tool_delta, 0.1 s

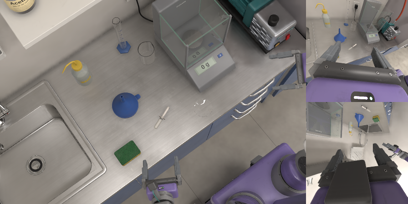R 343 1267 487, -88 47 5, 8 26 -96, 94. L -43 1325 196, -5 42 91, 99 -10 10, 94. Camera 1647, -5 95 29, 100 5 0

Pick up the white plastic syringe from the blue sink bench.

R500500500500500500466 L500500500500500500460
